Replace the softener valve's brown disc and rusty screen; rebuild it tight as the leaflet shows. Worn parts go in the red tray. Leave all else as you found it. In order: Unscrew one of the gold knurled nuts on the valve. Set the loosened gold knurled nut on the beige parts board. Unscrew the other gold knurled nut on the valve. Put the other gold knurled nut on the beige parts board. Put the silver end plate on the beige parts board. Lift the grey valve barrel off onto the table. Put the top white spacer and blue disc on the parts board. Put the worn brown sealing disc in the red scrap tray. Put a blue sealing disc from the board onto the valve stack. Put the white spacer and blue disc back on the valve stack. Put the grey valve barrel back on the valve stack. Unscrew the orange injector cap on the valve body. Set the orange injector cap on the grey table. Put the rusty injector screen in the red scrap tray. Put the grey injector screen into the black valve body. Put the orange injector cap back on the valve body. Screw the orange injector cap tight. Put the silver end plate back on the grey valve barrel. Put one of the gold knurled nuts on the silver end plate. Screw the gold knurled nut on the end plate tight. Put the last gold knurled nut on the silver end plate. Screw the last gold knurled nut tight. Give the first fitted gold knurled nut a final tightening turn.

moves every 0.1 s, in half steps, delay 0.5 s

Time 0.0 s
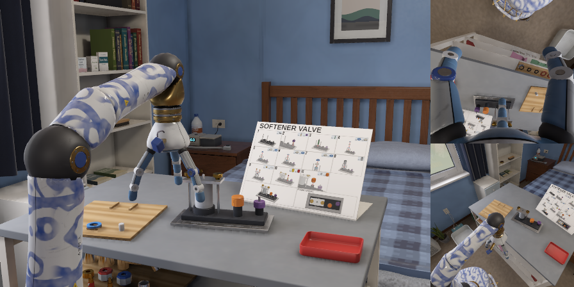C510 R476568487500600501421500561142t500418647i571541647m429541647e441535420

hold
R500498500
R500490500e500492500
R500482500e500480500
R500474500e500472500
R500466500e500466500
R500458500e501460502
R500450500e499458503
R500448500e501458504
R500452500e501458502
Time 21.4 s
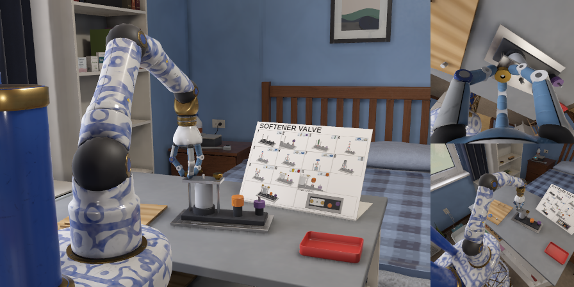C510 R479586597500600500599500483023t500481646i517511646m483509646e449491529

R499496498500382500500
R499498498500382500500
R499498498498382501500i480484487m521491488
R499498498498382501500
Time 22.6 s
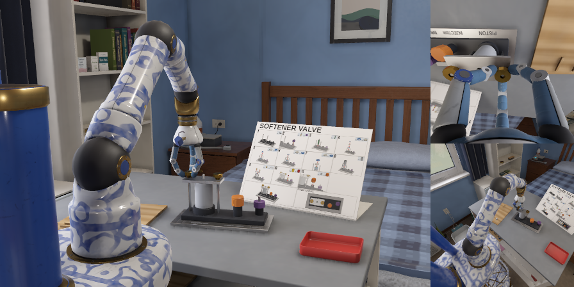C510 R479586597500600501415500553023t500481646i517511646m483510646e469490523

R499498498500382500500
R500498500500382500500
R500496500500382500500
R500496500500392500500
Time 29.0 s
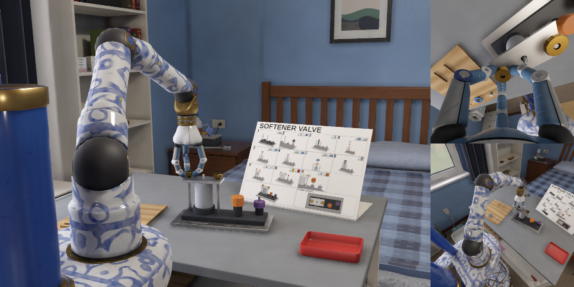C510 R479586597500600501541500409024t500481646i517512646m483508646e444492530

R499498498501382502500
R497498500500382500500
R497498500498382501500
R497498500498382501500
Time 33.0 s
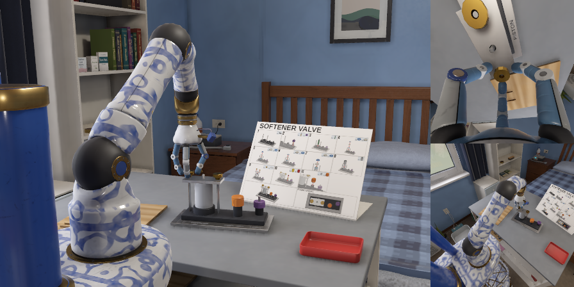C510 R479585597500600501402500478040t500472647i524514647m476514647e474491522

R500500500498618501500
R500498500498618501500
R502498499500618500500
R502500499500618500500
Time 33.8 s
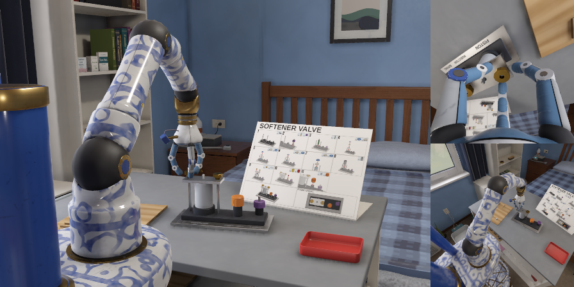C510 R479585597500600501497499600040t500472647i524514647m476515647e463489524

R500498500500618500500
R499500498500616500500
R499500498500618500500
R500500500500618500500
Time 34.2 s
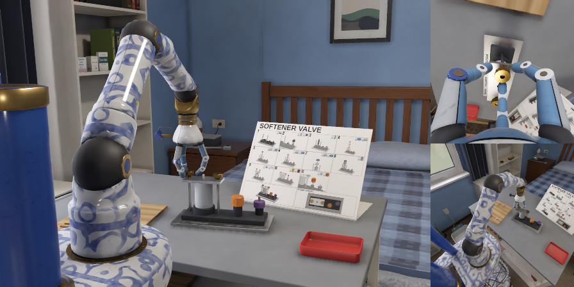C510 R479585597500600501568500574040t500472647i524514647m476515647e458489526

R500500500500618500500
R500500500499618498500
R500500500499618498500
R500500500500616500500
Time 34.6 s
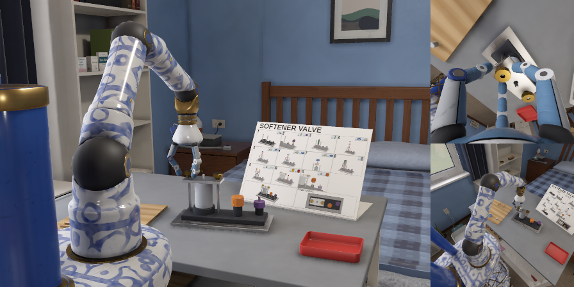C510 R479585597500600501600500495040t500472647i524514647m476515647e453490527

R499500498500618500500
R499500498500618500500
R500500500500610500500
R500500500500568500500
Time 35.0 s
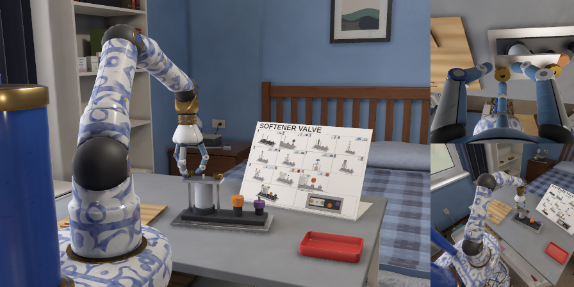C510 R479585597500600500559500420040t500472647i524514647m476515647e447491529

R500500500500524500500
R500500500
hold
Rt500503500i498498500m503498500
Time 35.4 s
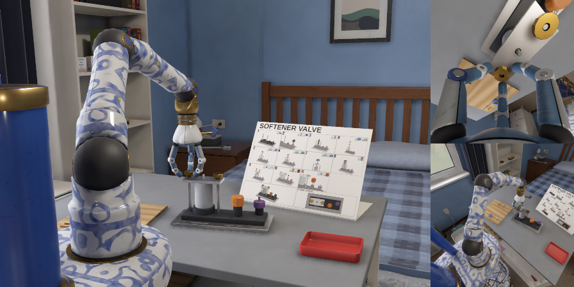C510 R478585597499600501467500406040t500472647i524514647m476515647e440494532

R501500502499498498500t500506500i496497500m505496500
hold
R501500502500498500500t500505500i495498500m505497500
R502498499500496500500t500505500i495498500m506497500
Rt500505500i495498500
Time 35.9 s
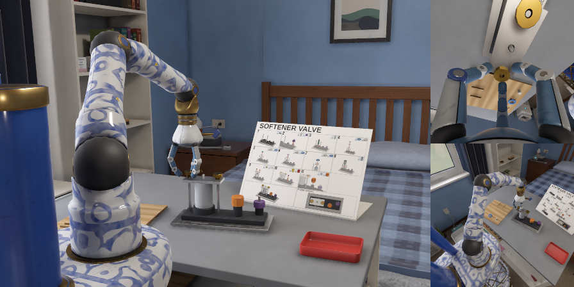C510 R478585597499600501457500410040t500472647i524514647m476514647e439495532

R500500500500496500500t500502499i498499499m503498498
R500500500500494500500t500508496i491494495m511494494
R500500500500484500500t500513493i483490490m518490489
R500500500500446500500t500515492i481489489m521489488
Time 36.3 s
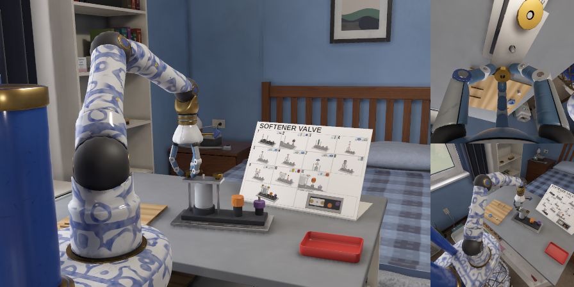C510 R479586597500600500459500409029t500478647i520511647m481511647e439495532

R499498498500406500500t500512495i485491492m517491491
R499498498500386500500t500512495i485490492
R499498498500382500500t500513494i483489491m520490490
R499498498500382500500t500516493i481488489m522489488
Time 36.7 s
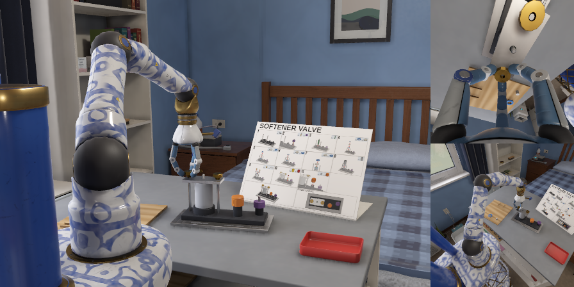C510 R479586597500600500463500407026t500480647i518511647m482510647e439495532

R499498498500382500500t500516492i480487488m523489487
R499498498498382501500m522489487
R499496498498382501500
R499498498500382503500
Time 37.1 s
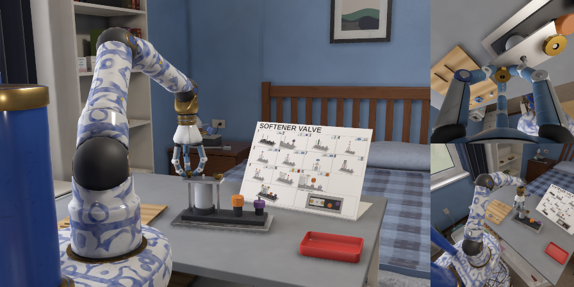C510 R479586597501600500541500409024t500480646i517511646m482509646e444492530

R499498498501382502500
R499496498500382500500
R499496498500382500500
R499498498500382500500
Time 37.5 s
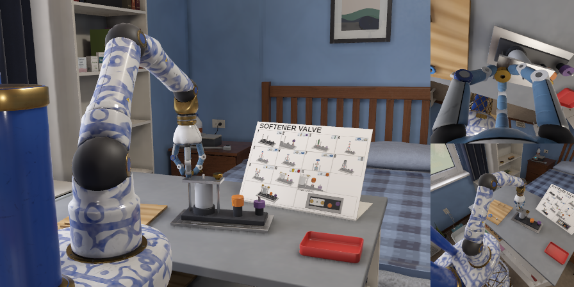C510 R479586597501600500596499473024t500481646i517511646m483510646e450490528

R499498498500382500500
R499496498498382501500
R502496499498382501500
R502498499500382500500
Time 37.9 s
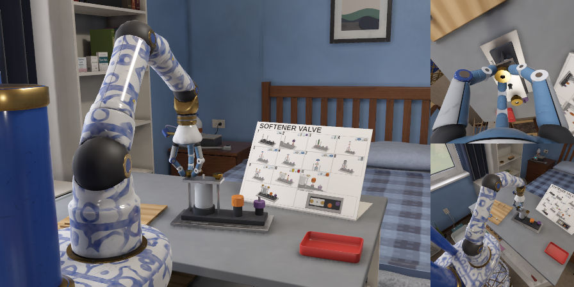C510 R479586597501600501582499557024t500481646i517511646m483510646e456489526

R502498499500382500500
R500496500500382500500i481486488m523489487
R500496500500382500500
R500498500500382500500e519504495
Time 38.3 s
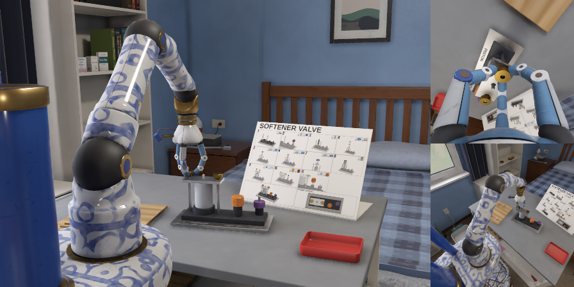C510 R479585597500600500519499598024t500481646i517511646m482510646e461489525

R500498500500384500500
R500496500499382498500
R500496500499382498500
R500498500500382500500
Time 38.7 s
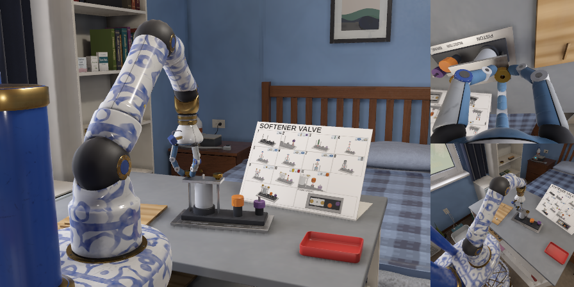C510 R479585597500600501428500570024t500481646i517511646m482509646e468490523

R500498500500382500500
R500498500500382500500
R500498500500382500500
R500498500500382500500
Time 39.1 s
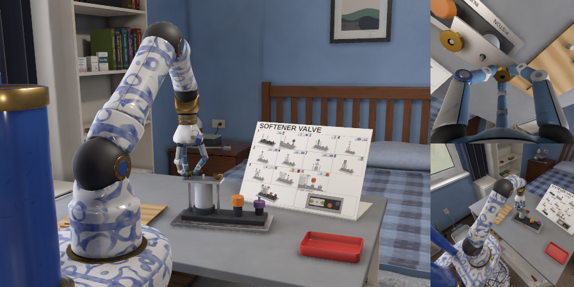C510 R479585597501600500400501501024t500481646i517510646m483510646e472490522

R499500498500390500500
R500498500500432500500
R500494500500476500500
Rt500513494i483488490m520491489
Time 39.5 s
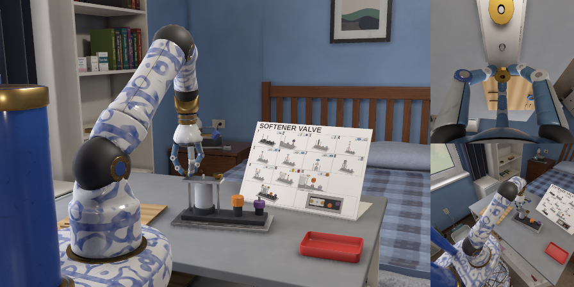C510 R479585597501600500445501417024t500481646i517510646m483510646e479493521

Rt500510496i486490493m516492492
hold
Rt500511495i486491492
R500496500i485491492
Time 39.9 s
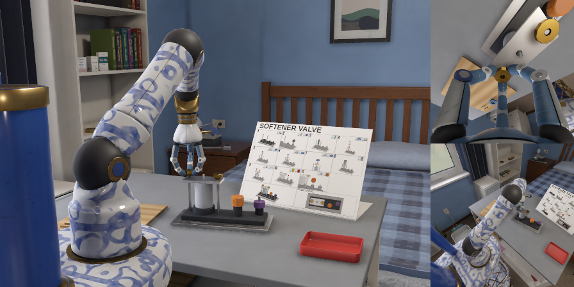C510 R479585597501600500494500400024t500481646i517510646m483510646e483495520

R500484500
R494470499500504500500
R478466501501520502500
R462472506501538502500
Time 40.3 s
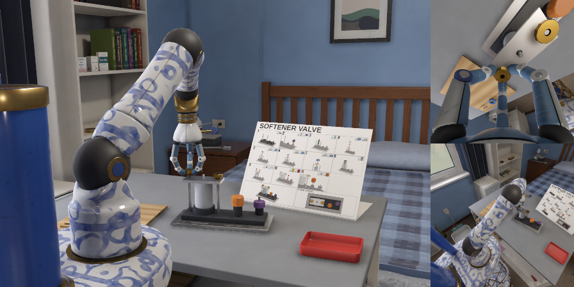C510 R479584597501600500494501400024t500480646i518510646m483510646e483495520

R450488508498564501500t500512494i484490491m517491491
R445502507498588501500t500514494i482489490m519490490
R445514507500602500500t500515493i480488488m521489488
R449522506500610500500t500516492i479488487m522488487
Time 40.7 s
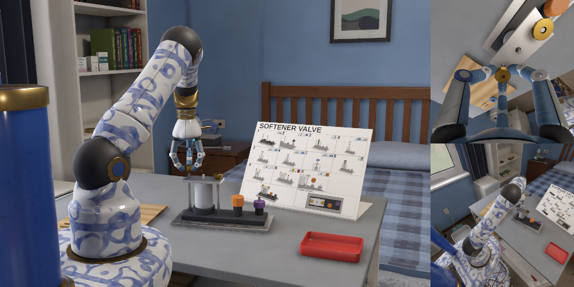C510 R478580597501600501491501400024t500480646i518510646m483510646e482493519

R452530506500612500500
R455534507500612500500
R458538504500614500500
R461540505500614500500
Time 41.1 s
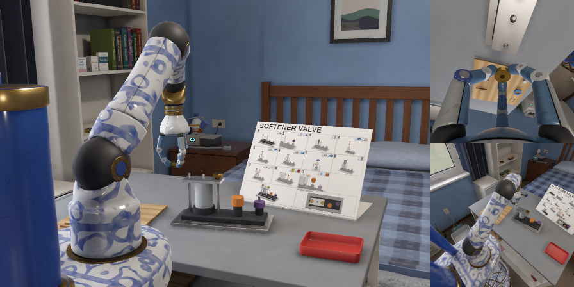C510 R466579599500600501434501425024t500481646i518510646m483510646e472490522

R464542505500614500500
R465546504500614500500
R467546503500612500500
R467546503500612500500
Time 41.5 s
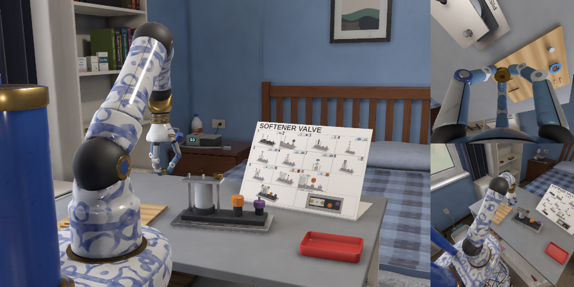C510 R457586600500600501401500489024t500481646i517510646m483510646e465491525

R468548504501612502500
R471548505501610502500
R472548503500598500500
R474548502500580500500
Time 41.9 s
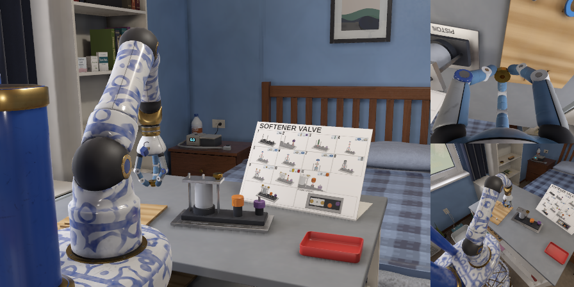C510 R449597601500600500433500574024t500481646i517510646m483510646e454494531

R478550501502552499500
R486548501502530499500
R493538500500514500500
R499526498
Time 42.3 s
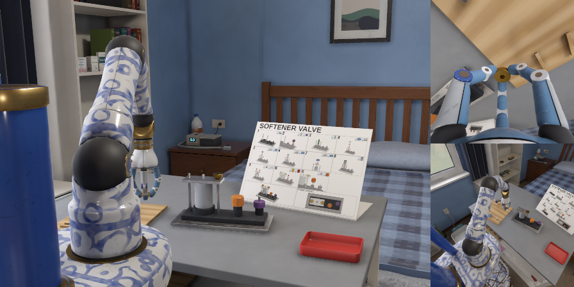C510 R442607602500600500506500600024t500481646i517510646m483510646e445499535

R502512499t500514494i483489490m519490490
Rt500511495i486491492m516492492
hold
hold
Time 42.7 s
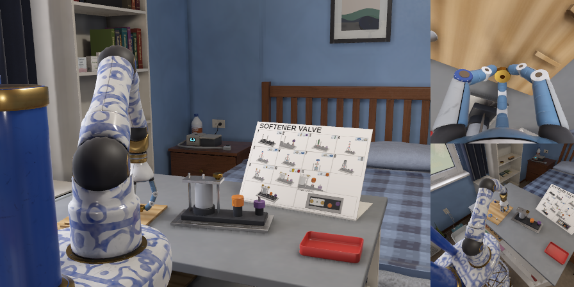C510 R438617603500600500534500594024t500481646i517510646m483510646e441504539

R500500500t500506498i492495497m508496497
R500500500500498500500t500501500i499500500m500499500
Rt500499500i501500500m499500500
Rt500499500i501501500m499501500
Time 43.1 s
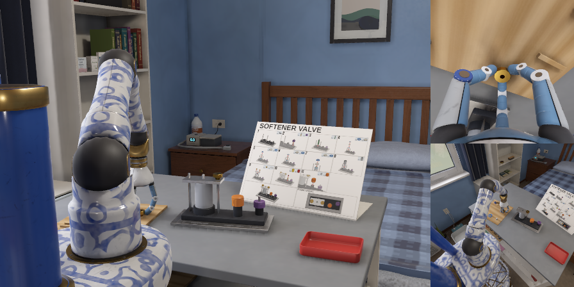C510 R439619603500600500533500594024t500480646i518510646m483510646e441505540

R500500500t500498499i502501499m499501499
R500498500t500497500m498502500
R500484500t500491500i508504500m492505500
R502468499502504499500t500490500i509505501m491506500
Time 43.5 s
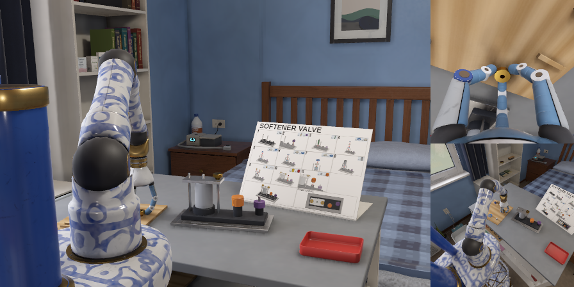C510 R439619603500600500533500595027t500479647i519511646m481510647e441505540

R510446497502516499500
R520430497500530500500t500496500
R532424496498556501500
R541426491500582500500
R546428490500600500500
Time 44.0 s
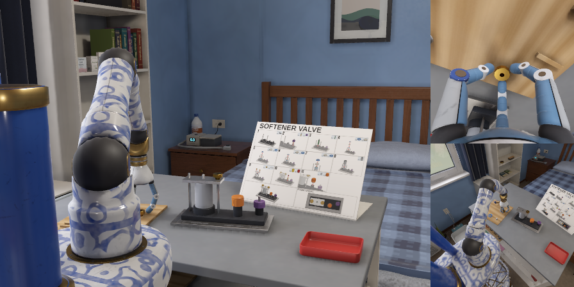C510 R439616603500600501534499594042t500471647i525514646m475514647e441503538

R548430491500608500500
R550432492498608501500
R553434490498608501500
R560444489500608500500
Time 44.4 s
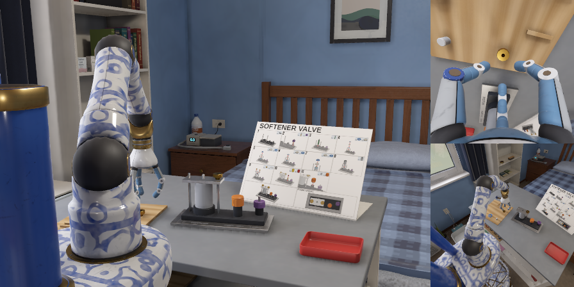C510 R445600601500600501568499574050t500467646i529516647m471517647e441495532

R569456488499610498500
R576470487499610498500
R580484486500610500500
R585496486500608500500
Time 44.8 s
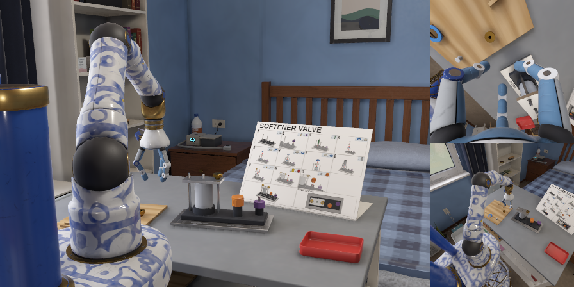C510 R456585599499600501600501502050t500467646i529516647m471517647e440489527

R586500484500608500500
R585502486499608498500
R582504485499608498500
R576506487500604500500
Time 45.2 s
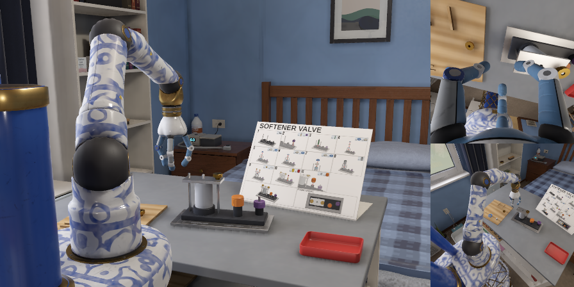C510 R471578596500600501569501428050t500467646i529516647m471517647e441488526

R569506488500596500500
R548506491500570500500
R531504494500544500500
R513502497502522499500
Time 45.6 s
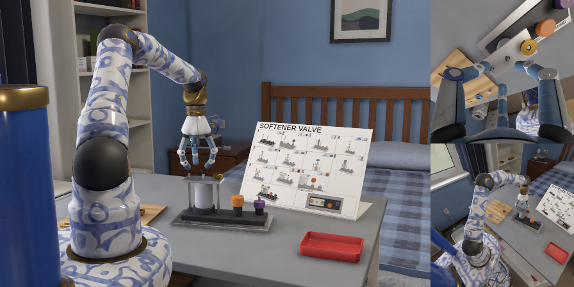C510 R487579594500600501506501400050t500467646i529516647m471517647e444491529

hold
R500500500499500498500
hold
hold
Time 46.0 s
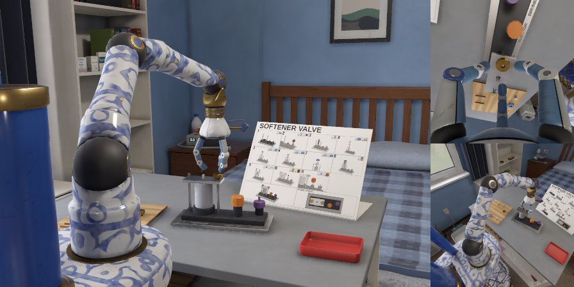C510 R501580591499600501445500417050t500467646i529516647m471517647e448496533

R499514498t500502500i497499500m502498500
R499528498t500505500i495498500m504497500
R500530500
R501522502t500505500i495497500m504498500
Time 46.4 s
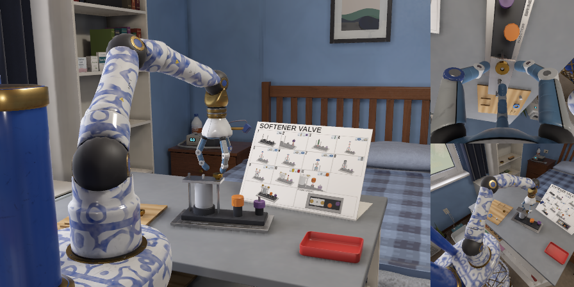C510 R501580591500600501442500419050t500467646i529516647m471517647e448496534

R500512500t500505500i495497500m504498500
Rt500505500m504498500
R500502500t500505500i495497500m504498500
Rt500505500i495497500m504498500
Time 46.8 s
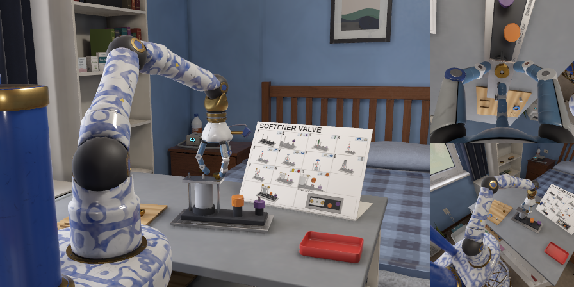C510 R501584591500600500442500419045t500470646i526515647m473515647e448497534

Rt500505500i495497500m504497500
Rt500505500i499499500m504497500
Rt500501500i498498499m501499500
Rt500507497i490494495m509495496
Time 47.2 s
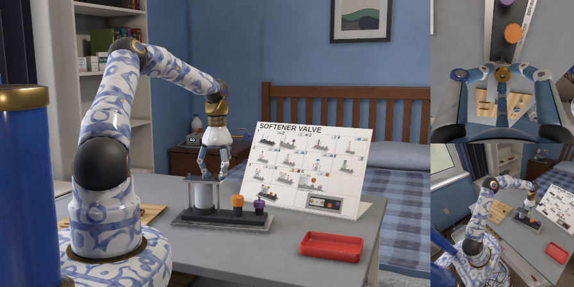C510 R501587591500600501442500418032t500477646i520512647m478512647e448499535

R499500498501492502500t500511494i483490491m515492492
R499500498501452502500t500512494i483490491m516491492
R497498500500406500500m515492492
R497498500500384500500t500513494i483490491m515492492
R497498500500382500500t500514493i481489489m517491490
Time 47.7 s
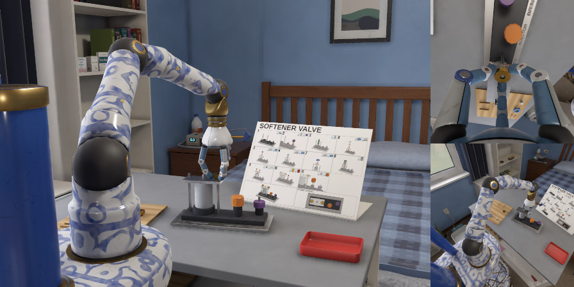C510 R501587591500600501442501418027t500480647i519511647m481511647e448499535

R497498500500382500500t500516492i479488488m519490489
R497498500500380500500t500517492i478488487m520489489
R497496500500380500500e520488487
R498496497501380502500t500516492
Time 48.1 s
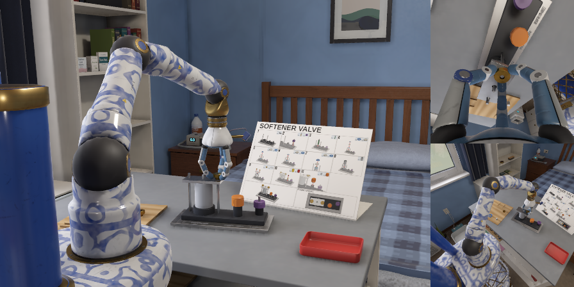C510 R501587591500600501485501401024t500480646i517510647m482510646e452496533

R498498497501380502500
R498498497500380500500
R498496497500380500500
R499496498500382500500
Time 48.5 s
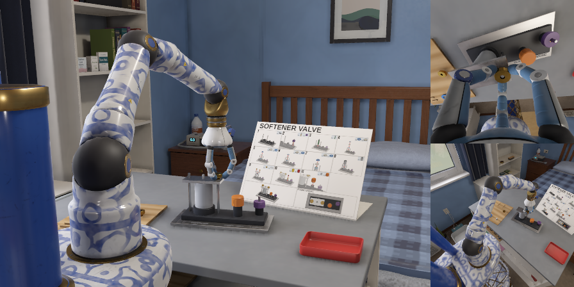C510 R501587591500600500558500418024t500481646i517510646m483510646e456494531

R500498497500382500500
R500496497500382500500
R500496497498380501500i479486487m521489488
R500498497498380501500
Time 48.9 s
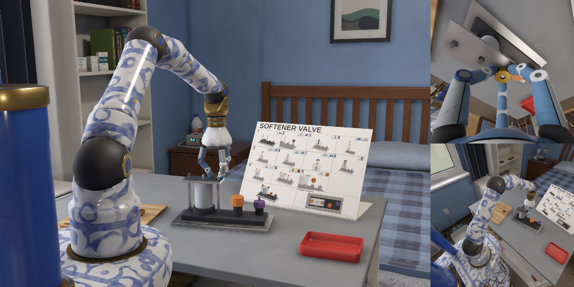C510 R501587591500600501600500494024t500481646i517510646m482510646e461492528

R502498499500380500500
R502496499501380502500
R502496499500380500500
R500496500500382500500
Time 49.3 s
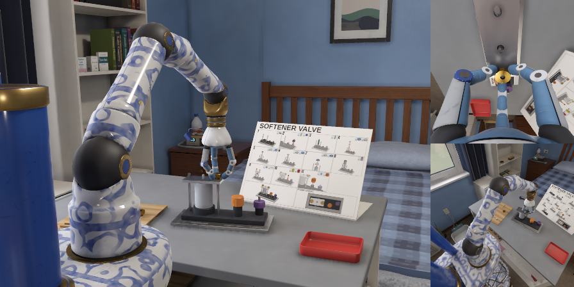C510 R501587591500600501568499573024t500482646i517511646m482510646e466491525

R500496500500382500500
R500496500500382500500
R500496500500380500500
R500498500500380500500
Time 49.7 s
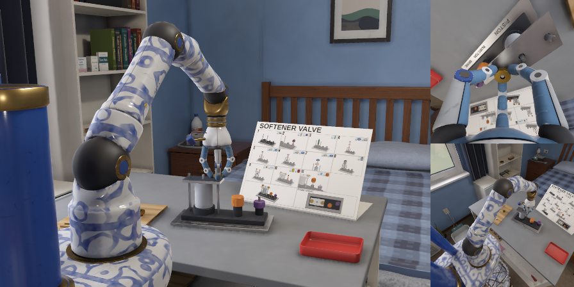C510 R501587591500600501474499597024t500481646i517510646m482511646e474491522

R500498500500380500500e518504491
R498496501502382499500
R498496501502382499500
R500496500501382502500
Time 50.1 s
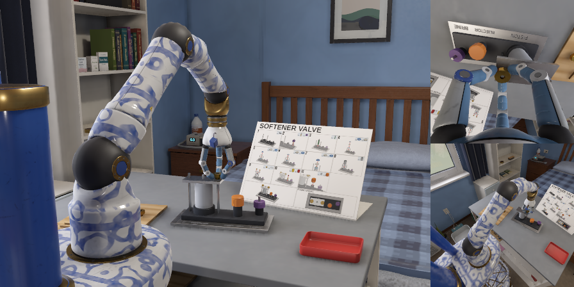C510 R501586591500600500414500551024t500481646i517510646m482511646e478491520

R499496498500380500500
R497496500500388500500
R497496500500430500500
hold
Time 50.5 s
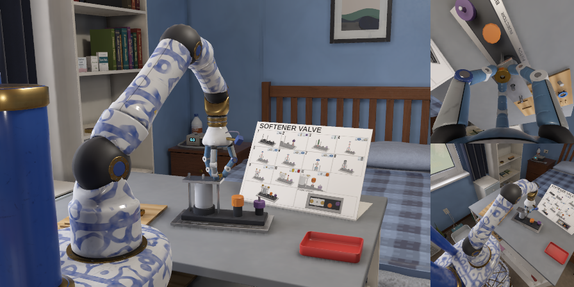C510 R502586591500600501410501456024t500481646i517510646m483511646e484493517

hold
hold
R499498498500500500500i478488487m519488488
hold
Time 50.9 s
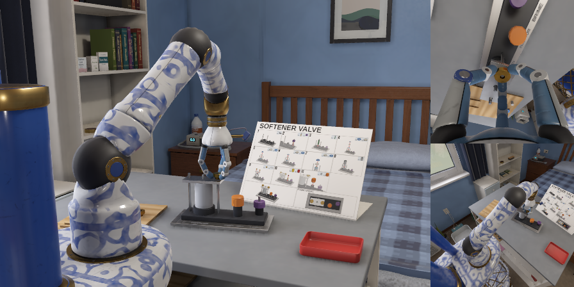C510 R501586591500600500472500404024t500481646i518509646m483510646e489495516

hold
hold
R500500500
hold
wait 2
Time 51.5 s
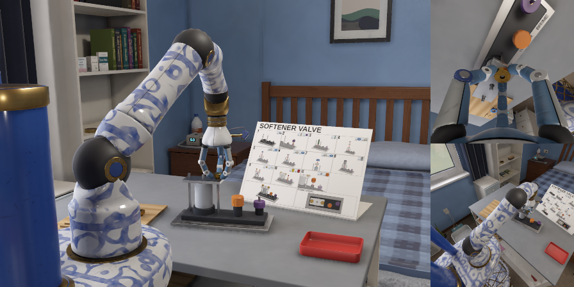C510 R501587591500600500476500403024t500481646i518509646m483510646e489495516

R499496498500502500500t500511495i484492492m514491493
R499496498501504502500t500503499i495497498m504497498
R499496498501506502500t500499500i501500500m499500500
R499496498500516500500t500499500i501501500m499501500
R499498498500554500500t500499500i501502500m498501500
R500500500500596500500t500499499i501502499
R500500500500614500500t500495500i505504500m495503500
R500498500500618500500t500494500i504503500
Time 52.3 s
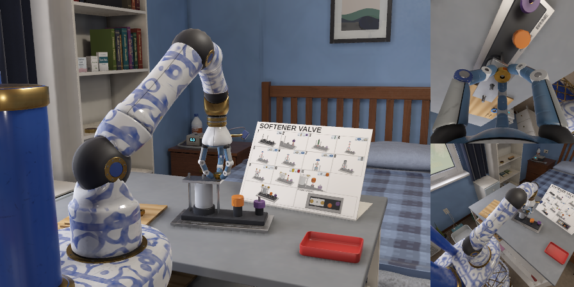C510 R501586591500600500475500403024t500480646i518509647m483510646e489495515

R499498498498618501500t500495500m496502500
R500500500498618501500t500498500
R501500502500618500500
R500500500500618500500
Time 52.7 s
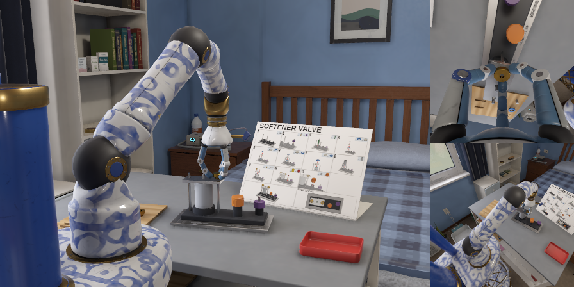C510 R501586591500600501431501427030t500477646i520511647m481512646e485493517

R499500498498618501500
R500498500498618501500
R500498500500618500500
R500500500500618500500
